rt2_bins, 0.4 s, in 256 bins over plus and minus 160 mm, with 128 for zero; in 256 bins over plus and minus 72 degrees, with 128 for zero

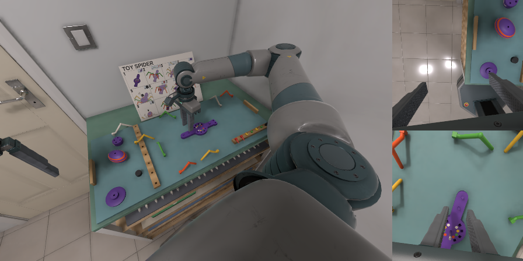R 495 -307 888, 1 0 -100, 100 2 1, 37. L 476 214 1034, 0 0 -100, 0 -100 0, 128. Base. Head -39 49. Camera 115 -50 1383, 51 -41 -76, -63 -78 0

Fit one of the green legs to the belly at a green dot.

0 123 191 131 127 128 201 202 128 128 128 128 128 128 0 128 128 128 128 128
